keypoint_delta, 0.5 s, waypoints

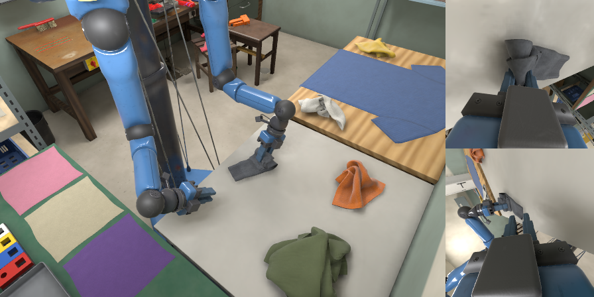R -69 786 547, 66 56 50, -44 83 -34, 17. L 133 873 783, -32 93 -19, -81 -37 -45, 22. Base. Camera 1047, -2 72 69, 100 3 0

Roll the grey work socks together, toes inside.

R501500499499500502498500502 L488486494522513512515502509 B500500500
